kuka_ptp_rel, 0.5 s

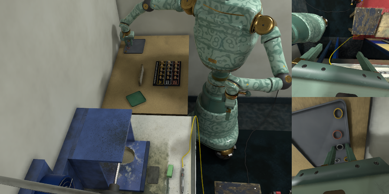R joints 54 81 -128 41 -44 50 -109, 125 -775 18, -13 -8 -99, 55 -83 0, 31. L joints 38 43 -40 109 106 -134 26, 414 262 139, 0 0 -100, 93 37 0, 110. Torso joints 431. Base. Camera 1426 642 1358, -49 -49 -72, -63 77 -10

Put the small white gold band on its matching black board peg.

R: PTP_REL {A1 0.23, A2 0.16, A3 -0.08, A4 0.60, A5 -0.31, A6 -0.47, A7 0.52}
R: GRIP(0.0)
